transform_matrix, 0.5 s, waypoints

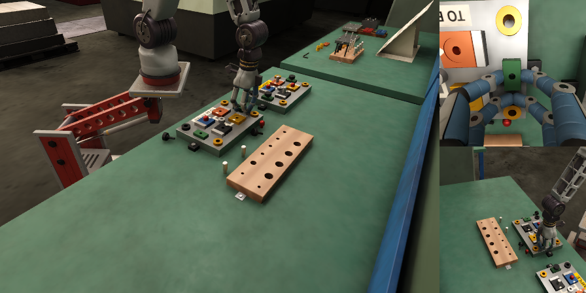R 627 -241 44, -2 2 -100, 59 81 0, 18, tips 18 -17 146, 18 17 146, -18 5 142, -18 -5 142. Base. Camera 553 -1070 503, -1 79 -61, 100 3 2
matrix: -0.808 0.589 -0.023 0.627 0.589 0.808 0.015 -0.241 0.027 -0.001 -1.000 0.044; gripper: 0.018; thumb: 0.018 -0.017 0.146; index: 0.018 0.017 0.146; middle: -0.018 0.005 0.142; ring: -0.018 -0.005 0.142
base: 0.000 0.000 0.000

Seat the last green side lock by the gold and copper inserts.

matrix: -0.812 0.583 -0.022 0.626 0.582 0.813 0.013 -0.242 0.026 -0.002 -1.000 0.056; gripper: 0.025; thumb: 0.018 -0.022 0.145; index: 0.018 0.021 0.146; middle: -0.018 0.010 0.143; ring: -0.018 -0.011 0.143
